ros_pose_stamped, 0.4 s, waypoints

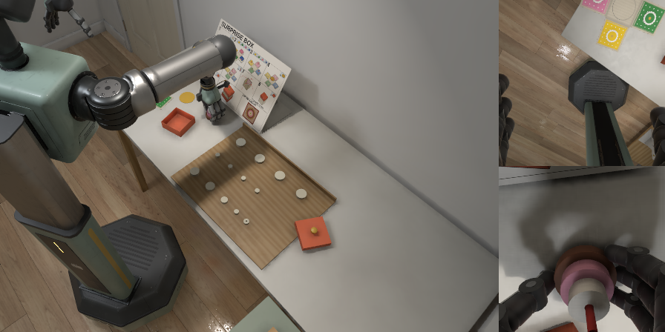R 546 -286 24, -3 -4 -100, -55 -84 5, 52, tips 0 -32 144, 23 29 145, 0 37 147, -23 30 146. L 449 183 396, 0 0 -100, 0 -100 0, 126, tips 0 76 145, 23 -74 147, 0 -74 147, -23 -74 147. Base. Camera -494 -779 1252, 55 17 -82, 31 -95 1
right_pose: {position: {x: 0.5465, y: -0.2863, z: 0.0237}, orientation: {x: 0.958, y: -0.285, z: -0.008, w: 0.024}}
right_gripper: {position: 0.0520}
right_thumb: {thumb_x: 0.0000, thumb_y: -0.0323, thumb_z: 0.1443}
right_index: {index_x: 0.0230, index_y: 0.0290, index_z: 0.1454}
right_middle: {middle_x: 0.0000, middle_y: 0.0373, middle_z: 0.1470}
right_ring: {ring_x: -0.0230, ring_y: 0.0297, ring_z: 0.1460}
left_pose: {position: {x: 0.4488, y: 0.1826, z: 0.3962}, orientation: {x: -1.000, y: 0.000, z: 0.001, w: 0.000}}
left_gripper: {position: 0.1261}
left_thumb: {thumb_x: 0.0000, thumb_y: 0.0757, thumb_z: 0.1449}
left_index: {index_x: 0.0230, index_y: -0.0741, index_z: 0.1465}
left_middle: {middle_x: 0.0000, middle_y: -0.0741, middle_z: 0.1465}
left_ring: {ring_x: -0.0230, ring_y: -0.0741, ring_z: 0.1465}
base: {forward: 0.0000, left: 0.0000, turn_left: 0.000}

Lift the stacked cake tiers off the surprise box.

right_pose: {position: {x: 0.5464, y: -0.2875, z: 0.0177}, orientation: {x: 0.958, y: -0.285, z: -0.008, w: 0.024}}
right_gripper: {position: 0.0368}
right_thumb: {thumb_x: 0.0000, thumb_y: -0.0207, thumb_z: 0.1417}
right_index: {index_x: 0.0230, index_y: 0.0246, index_z: 0.1446}
right_middle: {middle_x: 0.0000, middle_y: 0.0246, middle_z: 0.1451}
right_ring: {ring_x: -0.0230, ring_y: 0.0252, ring_z: 0.1450}
left_pose: {position: {x: 0.4488, y: 0.1830, z: 0.3961}, orientation: {x: -1.000, y: 0.000, z: 0.001, w: 0.000}}
base: {forward: 0.0000, left: 0.0001, turn_left: 0.000}
